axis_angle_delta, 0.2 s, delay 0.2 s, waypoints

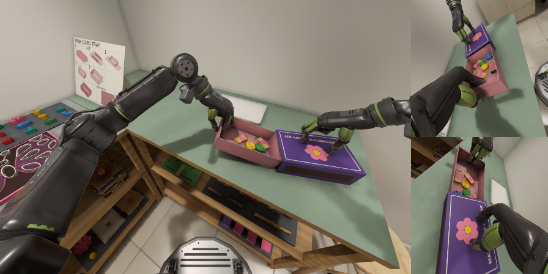R 396 -358 878, 1 0 -100, 67 74 0, 50, tips 15 14 125, 24 79 125, 7 79 125, -10 41 66, -21 39 59. L 462 -51 884, 0 -1 -100, 4 100 -1, 2, tips 14 -38 124, 24 -53 126, 7 -56 126, -10 -43 55, -22 -42 50. Base. Head 0 45. Camera 102 -2 1203, 71 0 -71, 0 -100 0

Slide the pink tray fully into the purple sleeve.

right position: 0.0 0.0 -0.2; rotation: -0.12 -0.96 0.25 0.5; gripper: 5.1; thumb: 0.1 -0.1 -0.1; index: 0.0 -0.1 0.0; middle: 0.0 0.0 0.0; ring: 0.0 0.0 -0.2; little: 0.0 0.0 -0.2
left position: -0.6 0.2 0.0; rotation: -0.97 0.06 -0.23 8.5; gripper: 0.0; thumb: 0.4 -1.2 -0.4; index: -0.2 0.7 -0.3; middle: -0.1 0.9 -0.4; ring: 0.0 0.0 0.0; little: 0.0 0.0 0.0
base: 0.0 0.1 0.0
